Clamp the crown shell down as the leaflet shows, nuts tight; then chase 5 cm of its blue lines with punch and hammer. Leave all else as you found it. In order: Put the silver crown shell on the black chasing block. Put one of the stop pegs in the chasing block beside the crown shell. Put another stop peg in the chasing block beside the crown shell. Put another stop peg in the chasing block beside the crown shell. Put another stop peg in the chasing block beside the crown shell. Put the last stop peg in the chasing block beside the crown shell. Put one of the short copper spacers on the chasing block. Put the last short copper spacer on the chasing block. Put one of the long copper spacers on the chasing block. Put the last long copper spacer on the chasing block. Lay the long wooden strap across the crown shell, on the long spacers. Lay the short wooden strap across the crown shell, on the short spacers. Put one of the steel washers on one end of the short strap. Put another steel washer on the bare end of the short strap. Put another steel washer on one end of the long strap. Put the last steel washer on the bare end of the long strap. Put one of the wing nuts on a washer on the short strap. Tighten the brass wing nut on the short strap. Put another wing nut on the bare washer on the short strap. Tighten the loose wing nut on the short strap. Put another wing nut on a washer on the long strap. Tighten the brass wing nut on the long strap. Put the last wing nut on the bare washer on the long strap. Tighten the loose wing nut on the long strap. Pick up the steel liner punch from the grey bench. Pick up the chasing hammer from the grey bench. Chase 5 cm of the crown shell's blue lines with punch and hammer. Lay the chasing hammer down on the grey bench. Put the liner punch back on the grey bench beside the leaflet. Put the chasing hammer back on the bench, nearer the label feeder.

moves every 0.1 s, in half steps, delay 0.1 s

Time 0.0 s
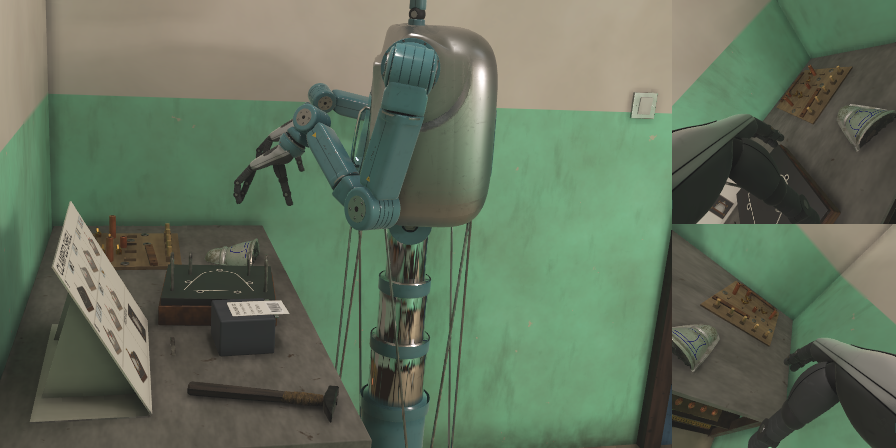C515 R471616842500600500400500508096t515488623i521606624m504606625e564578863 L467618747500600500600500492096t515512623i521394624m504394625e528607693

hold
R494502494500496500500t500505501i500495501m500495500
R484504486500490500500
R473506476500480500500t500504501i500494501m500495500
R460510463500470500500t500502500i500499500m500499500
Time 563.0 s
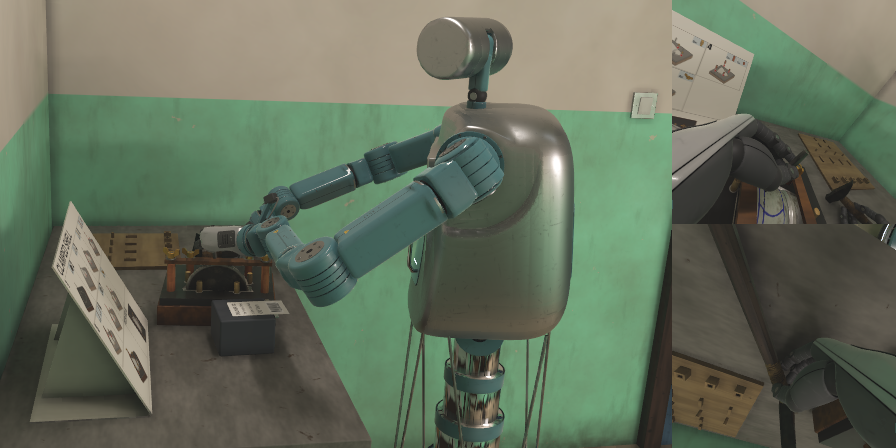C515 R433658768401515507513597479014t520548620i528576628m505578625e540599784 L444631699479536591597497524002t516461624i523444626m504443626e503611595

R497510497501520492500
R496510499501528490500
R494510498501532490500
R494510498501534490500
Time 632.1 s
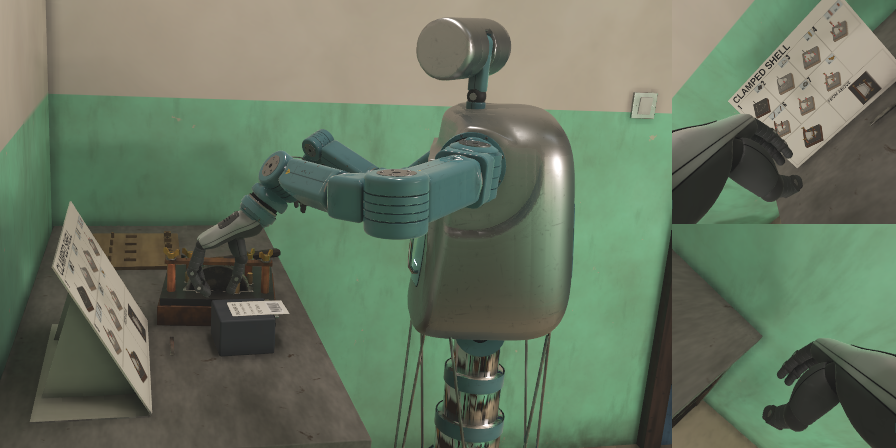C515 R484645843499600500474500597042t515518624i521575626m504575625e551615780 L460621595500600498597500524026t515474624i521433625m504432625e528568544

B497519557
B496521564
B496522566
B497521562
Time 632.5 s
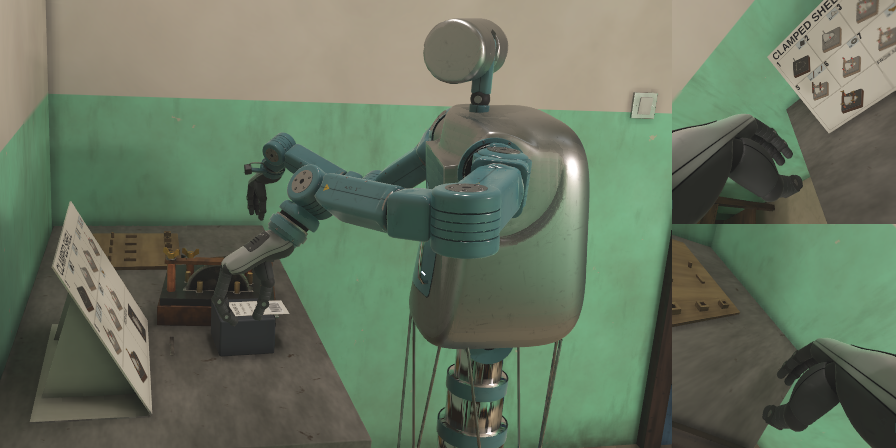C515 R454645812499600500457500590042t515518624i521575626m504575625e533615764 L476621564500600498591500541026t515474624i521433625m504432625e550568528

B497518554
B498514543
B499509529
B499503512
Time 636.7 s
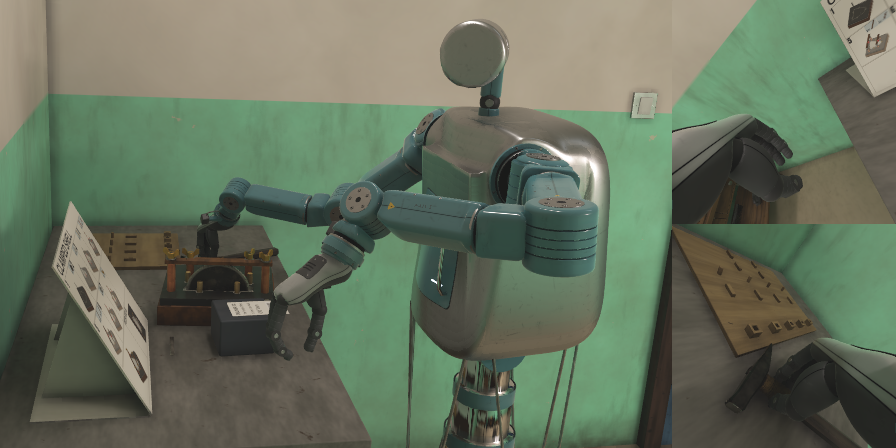C515 R431668778499600500442500582010t514533624i524557626m503559625e516618738 L495621539501600499583500556026t515474624i521433625m504432625e578568514

hold
Rt507532486i496485494
hold
hold
Ri498484493
Rt508531486
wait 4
R500498500
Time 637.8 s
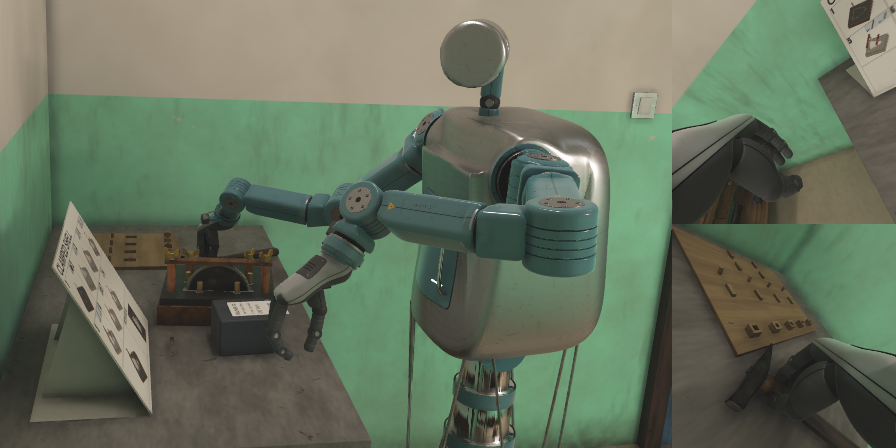C515 R431668778499600500442500582011t515533624i523557626m503559625e516618739 L495621539501600499583500556026t515474624i521433625m504432625e578568514

R500492500
R499484502
R497476501
R498470499
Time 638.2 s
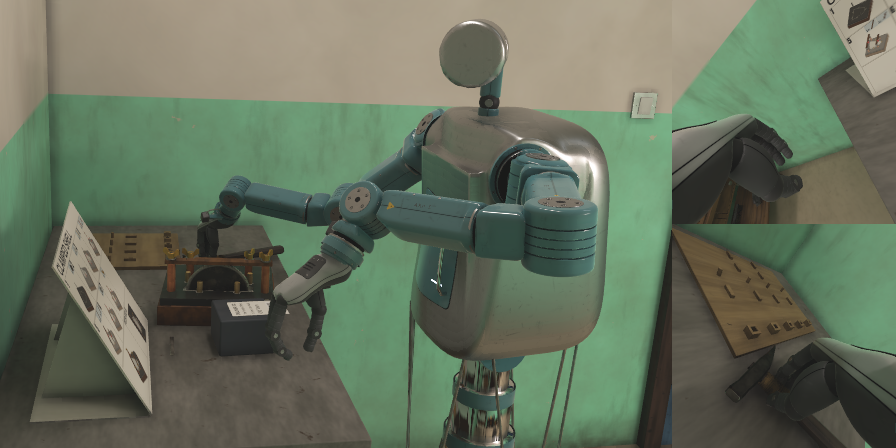C515 R431666778500600500442500582010t518534624i524559626m503558625e516618739 L495621539501600499583500556026t515474624i521433625m504432625e578568514

R500468500
R500474500
R500482500
R500490500
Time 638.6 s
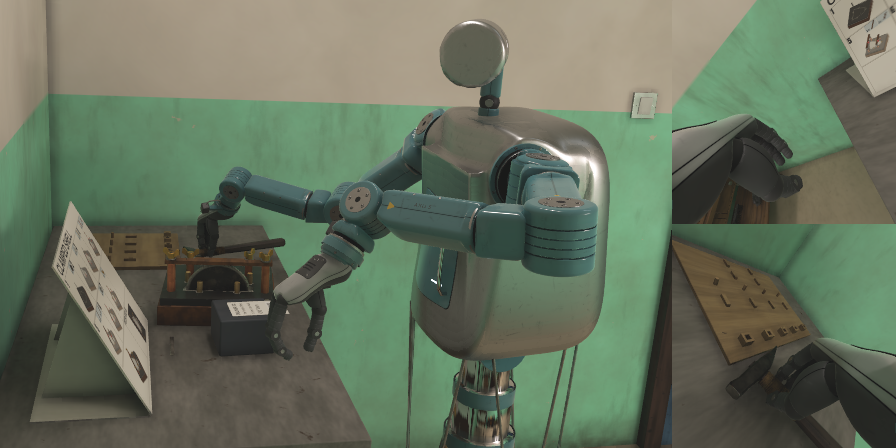C515 R431661778500600500442500582010t519534624i523560626m503558625e516618739 L495621539501600499583500556026t515474624i521433625m504432625e578568514

R500494500
hold
hold
hold
R500480500502498501500
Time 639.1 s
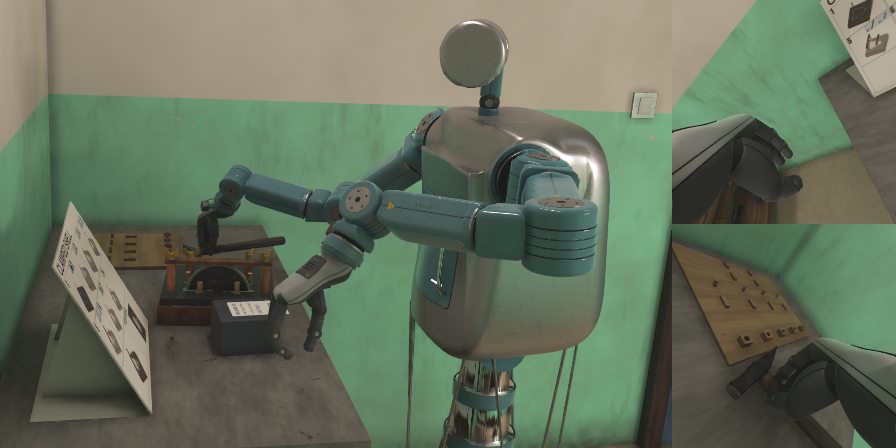C515 R431660778500600500442500582010t519534624i523560626m503558625e516617740 L495621539501600499583500556026t515474624i521433625m504432625e578568514

R501460498502494501500
R501438498503492503500
R500420500502490505500
R502402501504488506500
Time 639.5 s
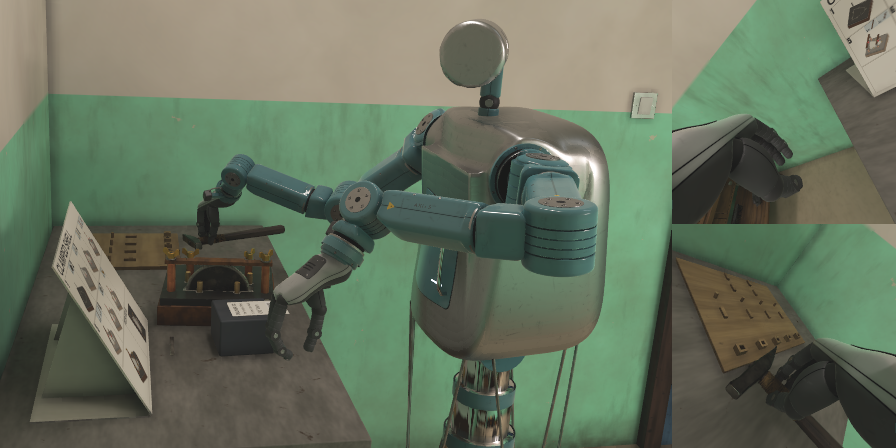C515 R431651778498600502439497579010t519534624i523560626m503558625e517617741 L495621539501600499583500556026t515474624i521433625m504432625e578568514

R501392496504484506500
R506392483504480506500
R509396467504476506500
R515412444504470506500
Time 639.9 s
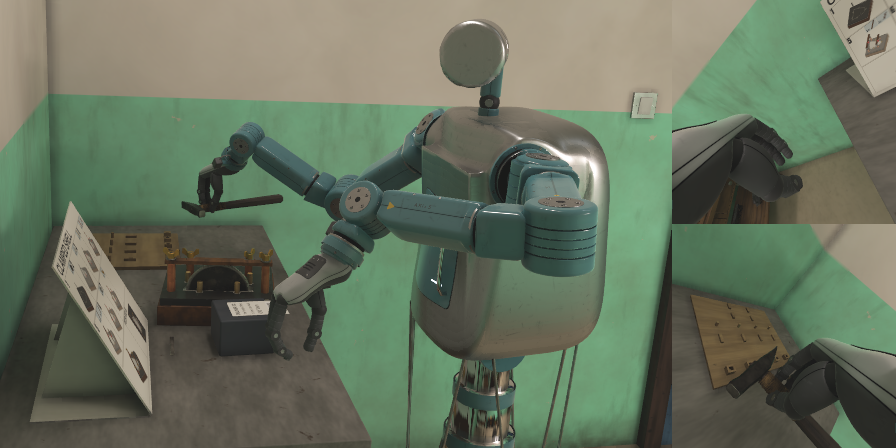C515 R431629776493600505429492570010t519534624i523560626m503558625e517614745 L495621539501600499583500556026t515474624i521433625m504432625e578568514

R522428425502466507500
R526454407500464506500e517518500
R527474399500464506500
R527488393498464506500
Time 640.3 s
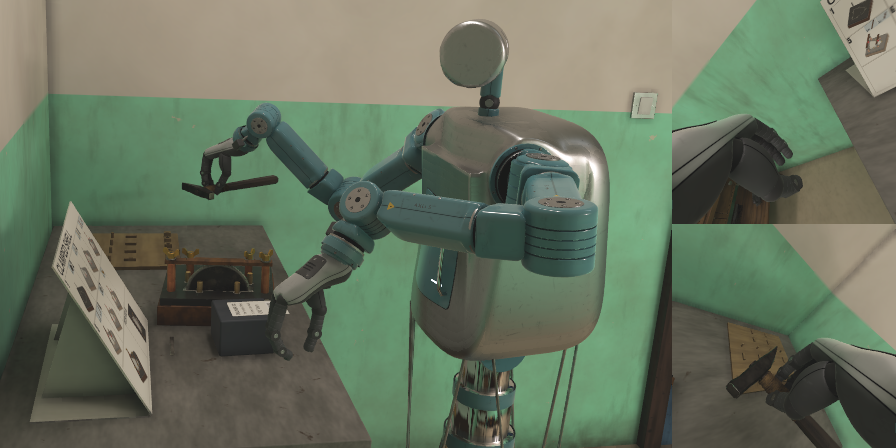C515 R436616759487599504415486551010t519534624i523560626m503558625e519616746 L495621539501600499583500556026t515474624i521433625m504432625e578568514

R527492391498464506500
R527496391498464506500
R529496394498464506500
R529496394499464504500
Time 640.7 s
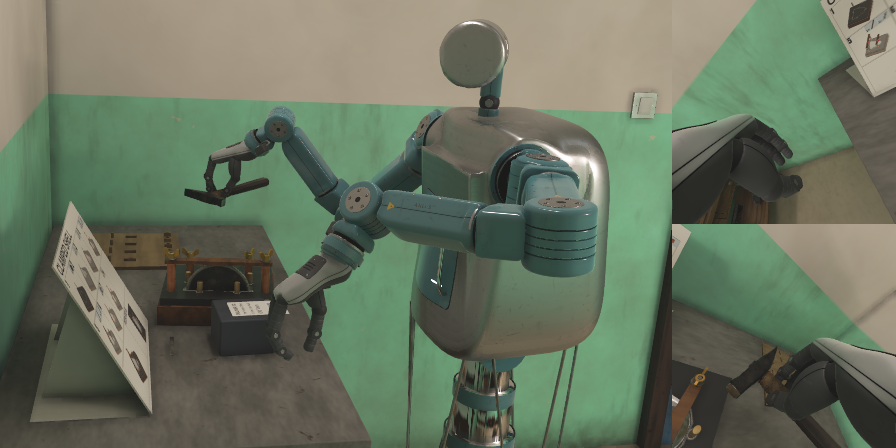C515 R442614737481598500405482527010t519534624i523560626m503558625e523622742 L495621539501600499583500556026t515474624i521433625m504432625e578568514

R529496392499464504500
R529498392499464504500
R529500392499464504500
R531500392499464504500
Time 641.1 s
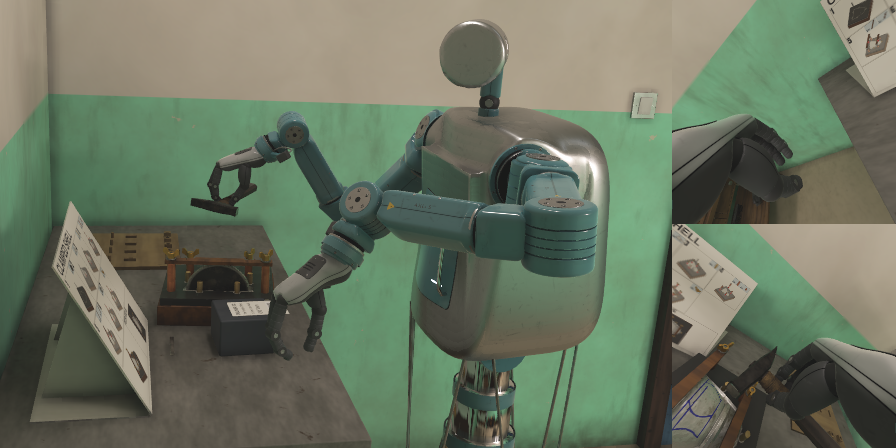C515 R447613717479598496402479505010t519534624i523560626m503558625e524626737 L495621539501600499583500556026t515474624i521433625m504432625e578568514

R532502395499462502500
R534504395499462502500
R534504395499462502500
R536506396500462500500
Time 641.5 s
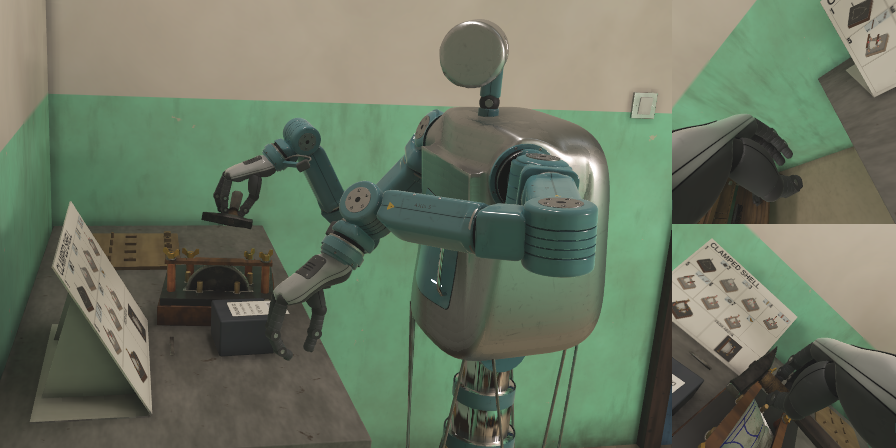C515 R455614691479597490406477475010t519534624i523560626m503558625e524628731 L495621539501600499583500556026t515474624i521433625m504432625e578568514

R537508399500462500500
R537510399502462501500
R539510401503462499500
R538512403503462499500
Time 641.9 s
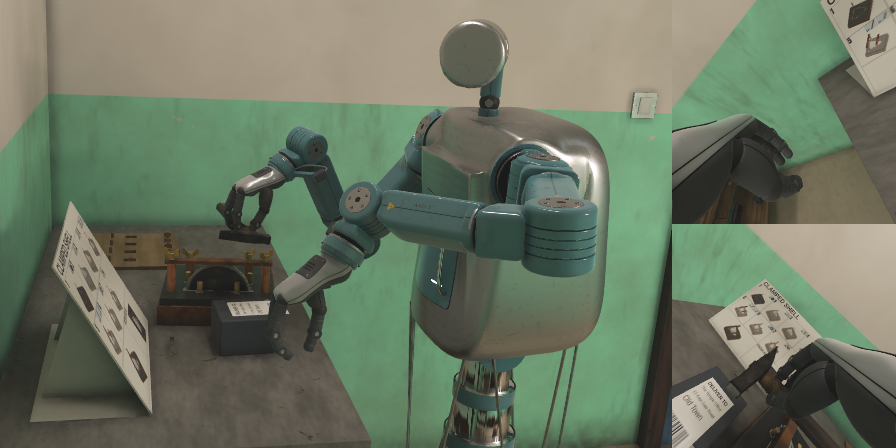C515 R463616669482597486417477450010t519534624i523560626m503558625e523630724 L495621539501600499583500556026t515474624i521433625m504432625e578568514

R540516404501462498500
R541516406501462496500
R541518406503462497500e493502453
R541518406503462497500e487494464
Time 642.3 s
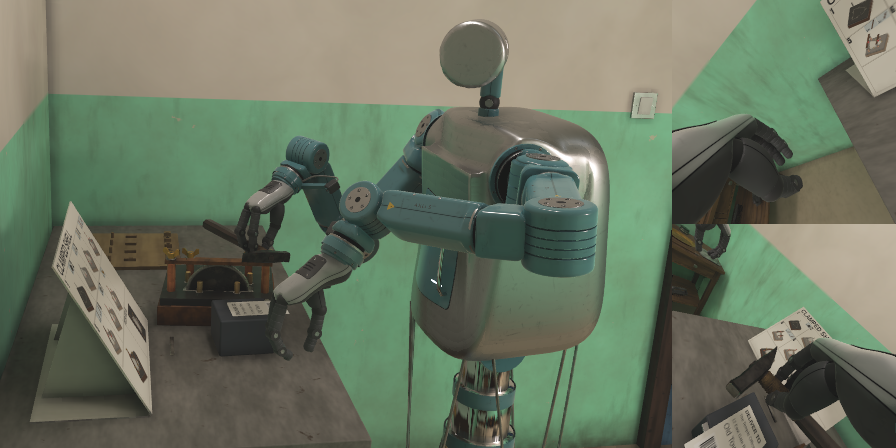C515 R472620649488598484434480428010t519534624i523560626m503558625e521630716 L495621539501600499583500556026t515474624i521433625m504432625e578568514

R543518407503462497500e476482479
R542520411503462497500e465474486
R542522411504462495500e462470480
R542520409504462495500e455462478
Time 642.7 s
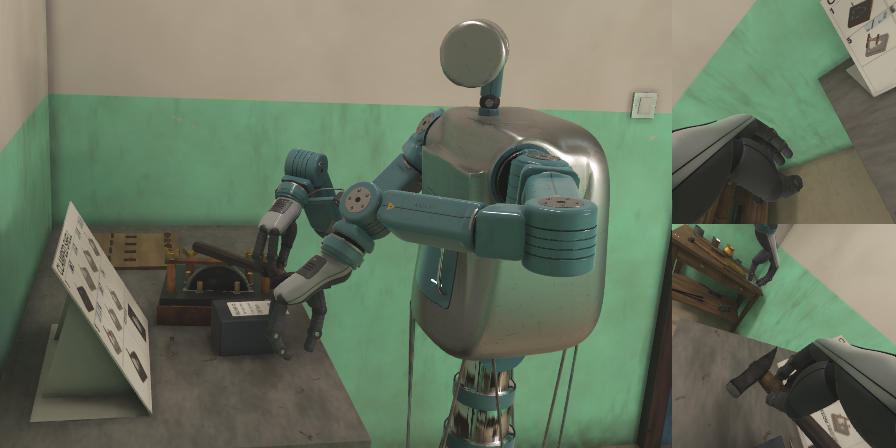C515 R482625629494599486456484412010t519534624i523560626m503558625e516627710 L495622539501600499583500556026t515474624i521433625m504432625e578568514

R543520407503462497500e452452475
R542524409503462497500e461456461
R540528410504464495500e480472442
R540542415504466495500
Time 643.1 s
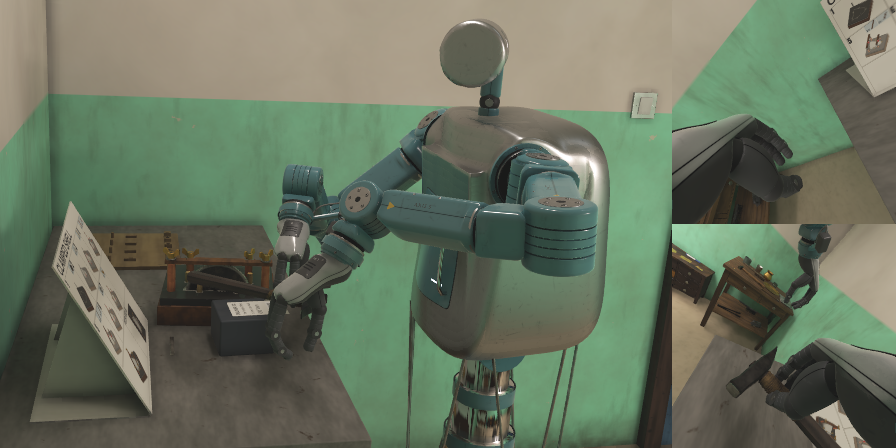C515 R491630610500599489482489402010t519534624i523560626m503558625e507618703 L495621539501600499583500556026t515474624i521433625m504432625e578568514

R536558421503468497500
R527578440501474498500
R519592458501482498500
R512592477501490498500
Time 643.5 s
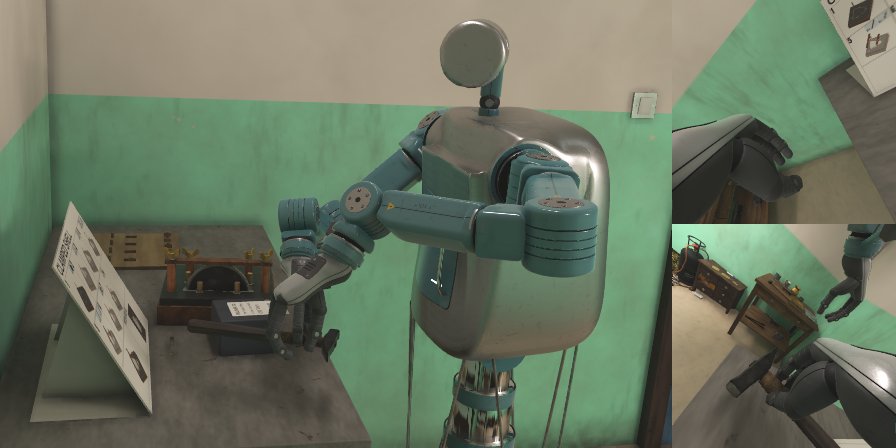C515 R498645595504600492503492400010t519534624i523560626m503558625e508618690 L495621539501600499583500556026t515474624i521433625m504432625e578568514

R506582489
R501562498
R499542502
R499520502
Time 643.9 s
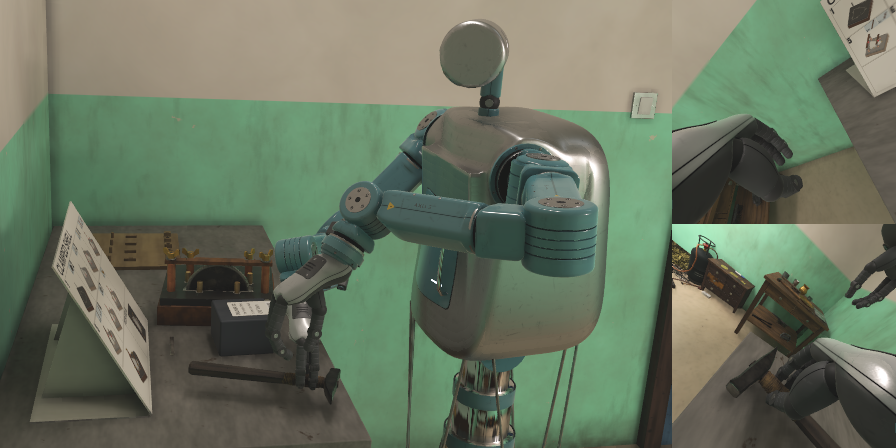C515 R499659593505600493506493400010t519534624i523560626m503558625e513622688 L495621539501600499583500556026t515474624i521433625m504432625e578568514

hold
R500498500
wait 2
R500500500
R501504498498498499500
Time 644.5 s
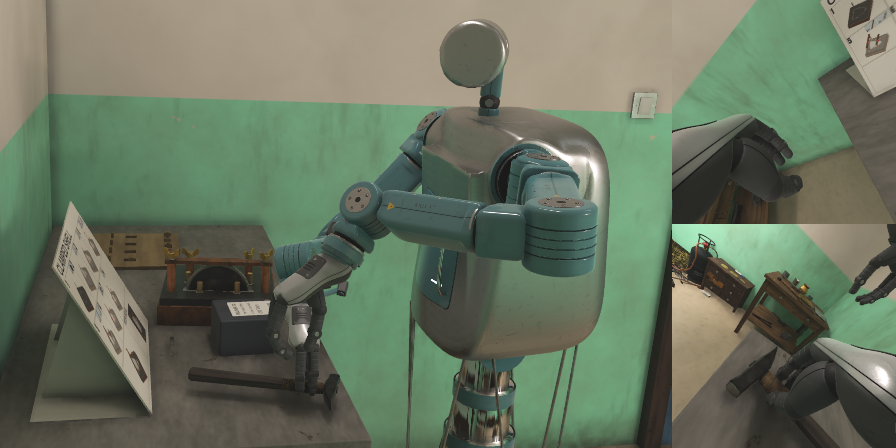C515 R499662593505600492506492400010t519534624i523560626m503558625e514623688 L495621539501600499583500556026t515474624i521433625m504432625e578568514

R503508499
R503510499498498499500
R500510500498498499500
R500510500498496499500
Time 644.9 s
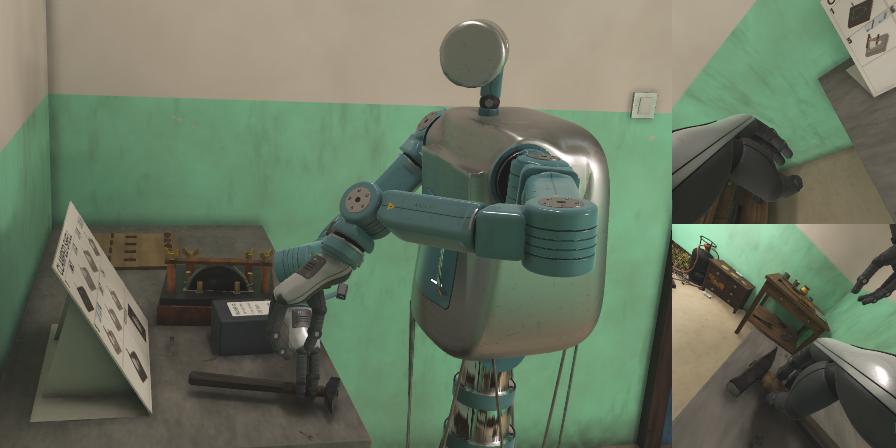C515 R500664593505599491507491401010t519534624i523560626m503558625e515623688 L495621539501600499583500556026t515474624i521433625m504432625e578568514

R503510499
R503510499498498499500
R503508499498498499500
R500506500
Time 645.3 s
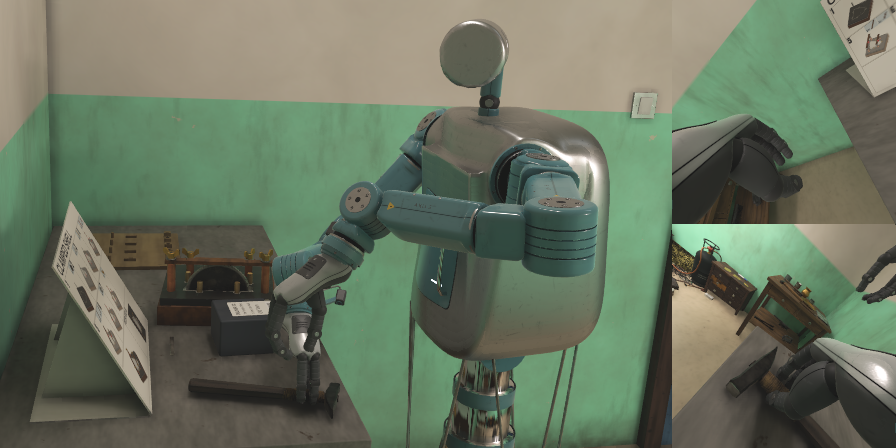C515 R500667592506599490509490401010t519534624i523560626m503558625e515624688 L495621539501600499583500556026t515474624i521433625m504432625e578568514

R500506500e490492503
R500506500e488490504
R499506502e490492503
R500498500 L500500500
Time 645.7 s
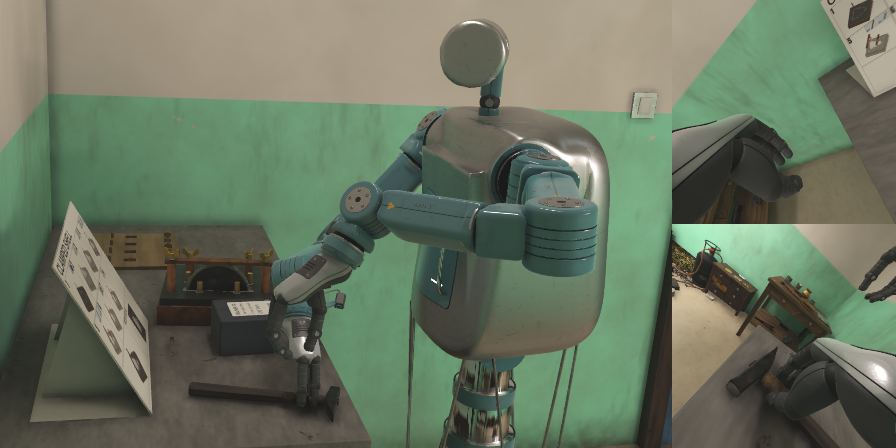C515 R500668592506599490510489401010t519534624i523560626m503558625e514623689 L495621539501600499583500556026t515474624i521433625m504432625e578568514

hold
R500498500
hold
hold
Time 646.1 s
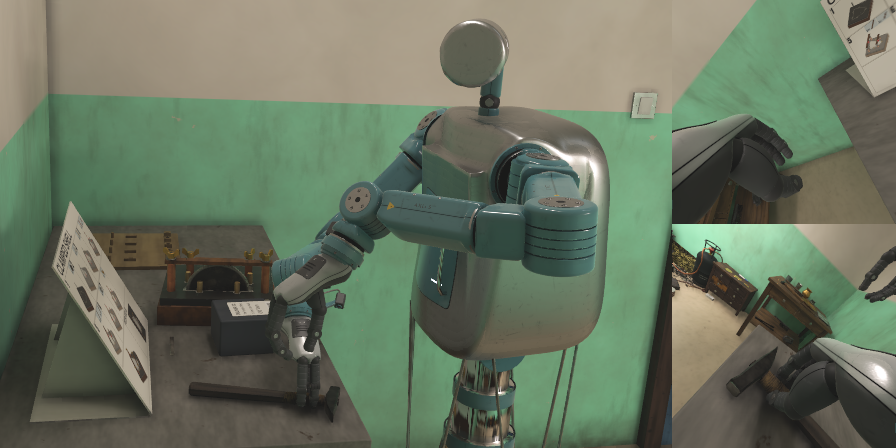C515 R500668592506599490510490401010t519534624i524560627m503558625e514622689 L495621539501600499583500556026t515474624i521433625m504432625e578568514

hold
R500500500t503527488i497483493m501492496
Rt501513496i499492498m500496499
R499500502t500499500i501500500m500501500
Ri500501500
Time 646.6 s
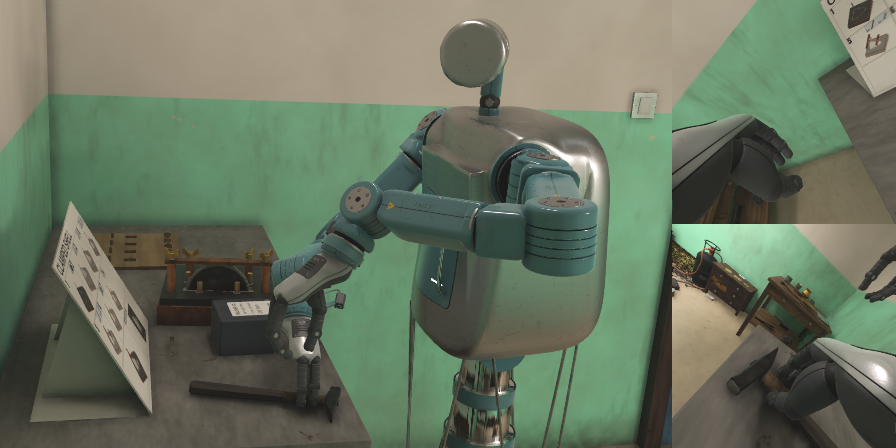C515 R500668592506599490510489401011t520534624i524561627m503558625e514622689 L495621539501600499583500556026t515474624i521433625m504432625e578568514

Rt500498500m500501500
Rt500498500i500501500m500502500
Rt500496500i500503499m500504499
Rt497489500i499510498m500509499
Rt496482500i498514498m501514500
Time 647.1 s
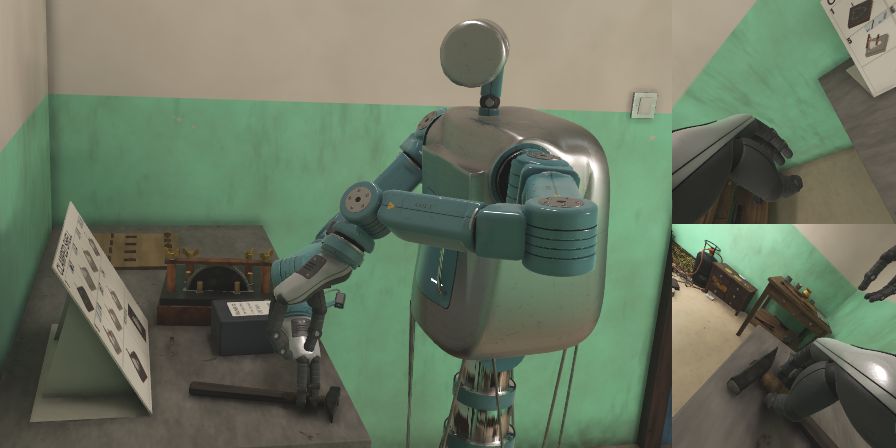C515 R500668592506599490510489401016t520532624i524564627m503562625e514622689 L495621539501600499583500556026t515474624i521433625m504432625e578568514

Rt495481500i498510499
R500502500t495484500i499504500
Rt496489500i499500500
hold
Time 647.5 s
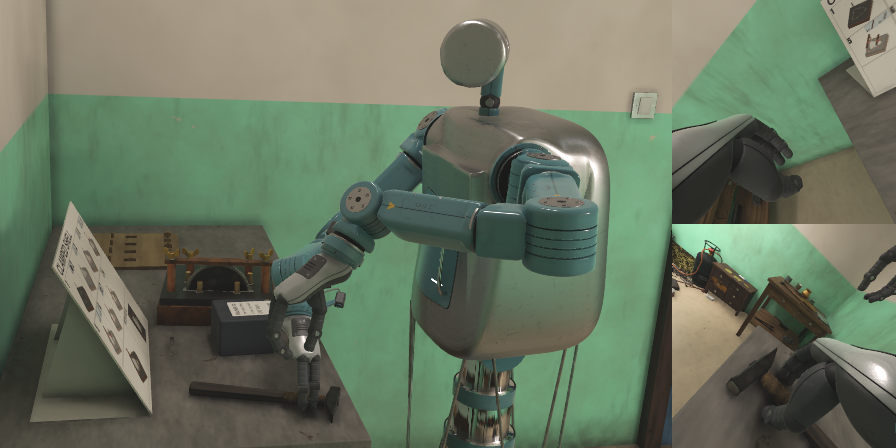C515 R500667592506599490510489401046t515515624i522576625m504575625e514622689 L495621539501600499583500556026t515474624i521433625m504432625e578568514

Rt498496500
Rt498498500i500499500
Rt499499500
Rt499500501
Rt499501501
R499498502t499502501
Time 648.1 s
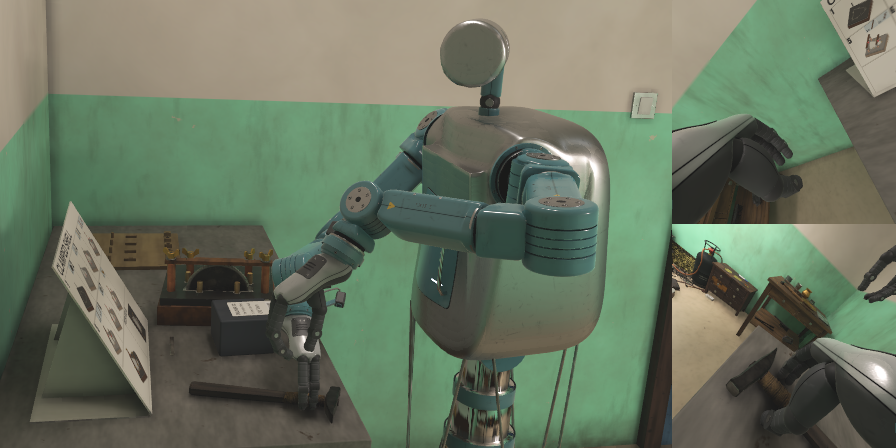C515 R500667592506599490510490401048t514512624i521575625m504576625e514622689 L495621539501600499583500556026t515474624i521433625m504432625e578568514

R499482502t499503500
R500456500t500503500
R499428504500502500500t501504500
R498410512500504500500t502503500
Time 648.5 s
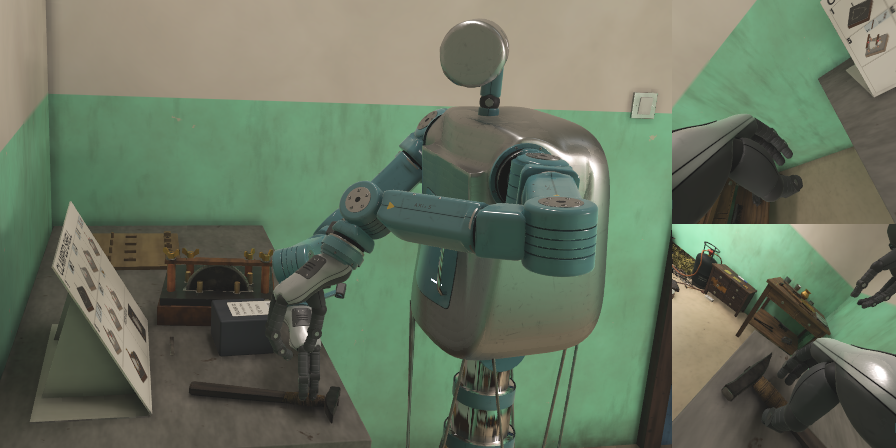C515 R500661593506599490509490401045t514515624i521575625m504576625e512621689 L495621539501600499583500556026t515474624i521433625m504432625e578568514

R495404528500510500500
R490406541500516500500t501501500
R489414551500520500500
R490426552501520498500
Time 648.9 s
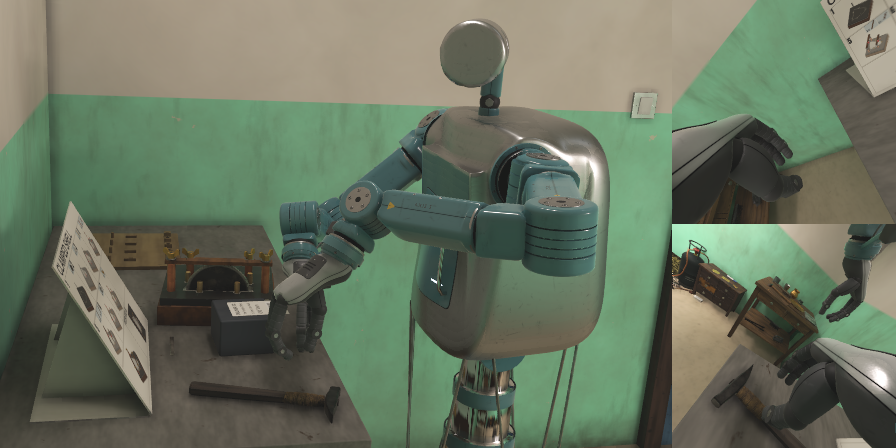C515 R498641599504599489500489401043t515518624i521575625m504576625e507617695 L495621539501600499583500556026t515474624i521433625m504432625e578568514

R492444540501516498500
R495464526500510500500
R498484512
R499496504
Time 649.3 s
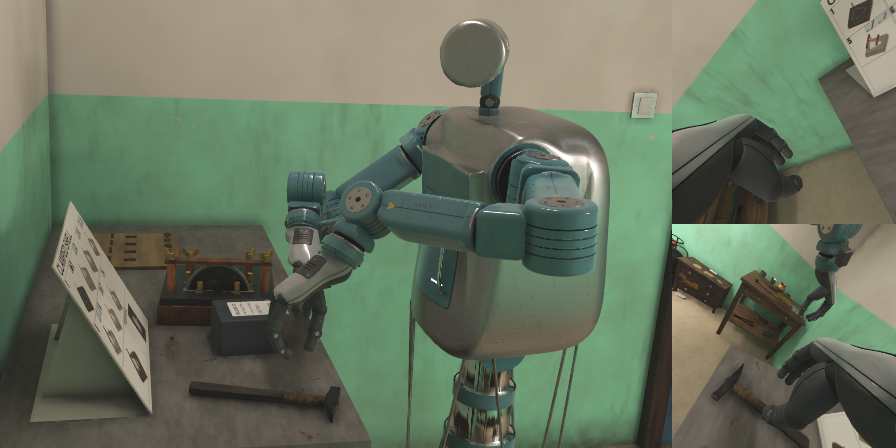C515 R497631607504599489490489401043t515518624i521575625m504576625e504615701 L495621539501600499583500556026t515474624i521433625m504432625e578568514

hold
hold
R500500500
hold
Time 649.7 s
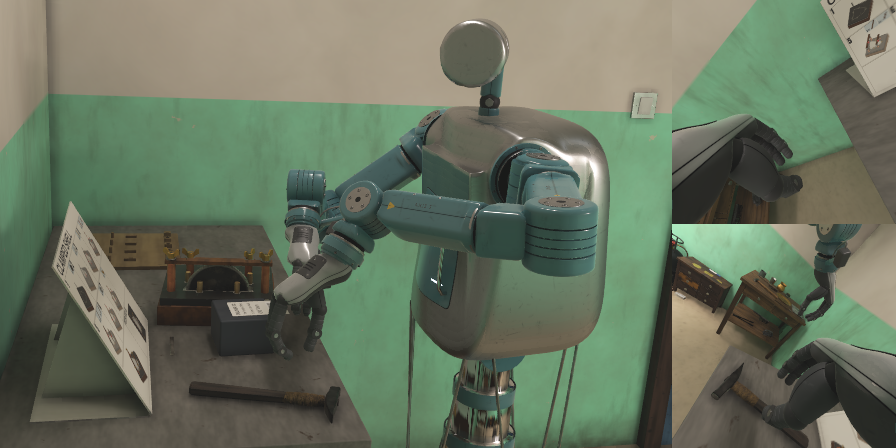C515 R497630607504599489490489401043t515518624i521575625m504576625e504615701 L495621539501600499583500556026t515474624i521433625m504432625e578568514

hold
hold
hold
hold
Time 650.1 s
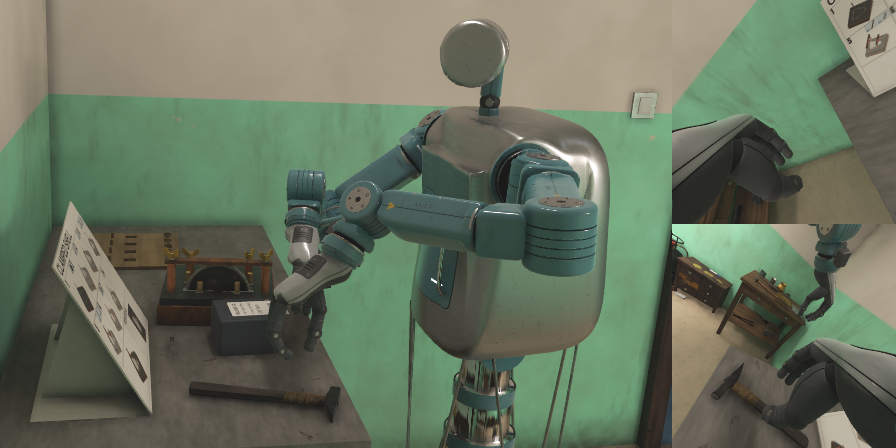C515 R497630607504599489490489401043t515518624i521575625m504576625e504615701 L495621539501600499583500556026t515474624i521433625m504432625e578568514

hold
hold
hold
hold
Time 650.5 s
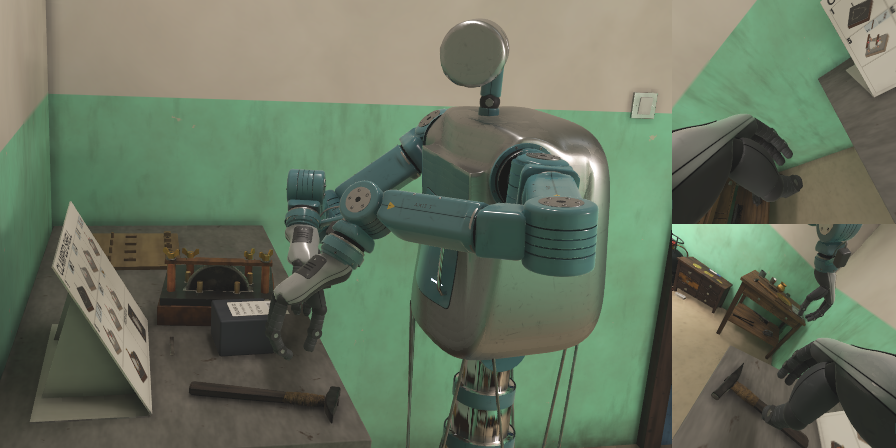C515 R497630607504599489490489401043t515518624i521575625m504576625e504615701 L495621539501600499583500556026t515474624i521433625m504432625e578568514

done
